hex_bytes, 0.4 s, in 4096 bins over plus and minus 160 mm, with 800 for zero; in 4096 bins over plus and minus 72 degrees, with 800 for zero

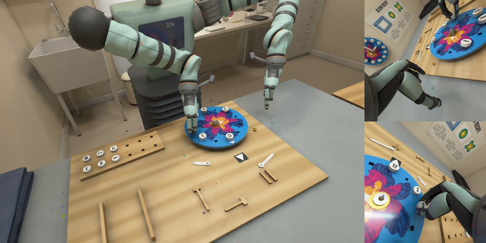R -5 419 493, 0 100 0, -11 0 -99, 17, tips 13 24 104, 17 53 105, 3 54 105. L 261 401 588, 0 100 0, 28 0 96, 48, tips 13 2 103, 12 -80 105, 5 -37 62. Base. Camera 480, -7 62 78, 99 10 0

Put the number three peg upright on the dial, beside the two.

8147FB819800800800FA68008008008008008008008008007FE805800800800800683800800800800800800800800800800800800
